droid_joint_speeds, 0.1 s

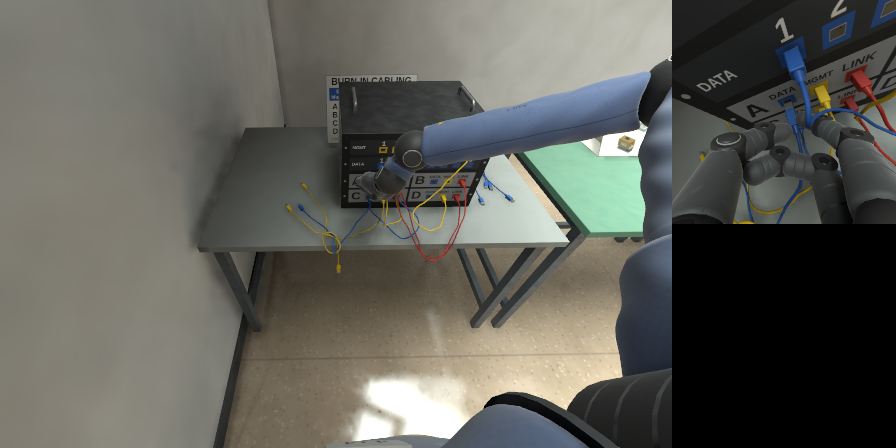R joints 98 52 -122 115 -41 -46 -94, 852 -317 939, 71 -7 -70, -45 -81 -37, 0, tips 0 -1 169, 15 24 179, -15 -24 120. Torso joints 756. Base. Head -14 46. Camera 135 -27 1572, 67 -16 -73, -24 -97 0

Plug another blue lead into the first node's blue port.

[-0.01, -0.03, 0.01, -0.04, -0.04, 0.01, 0.02, 1.00, 0.000, 0.000, 0.000, 0.000, 0.000, 0.000, 0.000, 0.000, 0.000, 0.000, 0.000, 0.000, 0.00, 0.00, 0.00]
